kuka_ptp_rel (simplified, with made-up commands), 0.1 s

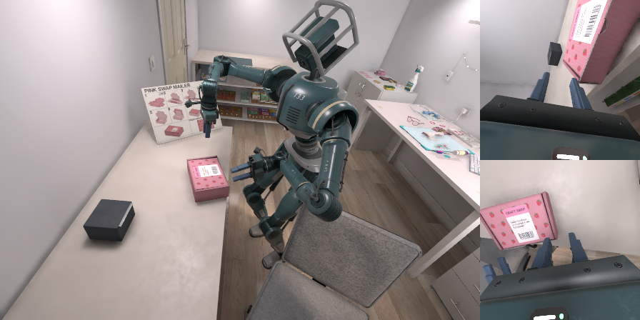R joints 100 28 -95 98 95 -87 70, 466 -85 1007, 6 0 -100, -1 -100 0, 34. L joints 48 49 -101 138 -37 -91 6, 401 147 937, 97 -3 -23, -23 1 -97, 40. Torso joints 402. Base. Camera 671 793 1551, -32 -73 -61, -94 33 10

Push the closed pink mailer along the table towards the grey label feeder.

R: PTP_REL {A1 0.05, A2 0.06, A3 0.03, A4 0.05, A5 0.04, A6 -0.03, A7 -0.01}
L: PTP_REL {A1 2.14, A2 4.95, A3 -0.58, A4 0.85, A5 0.88, A6 3.82, A7 1.90}
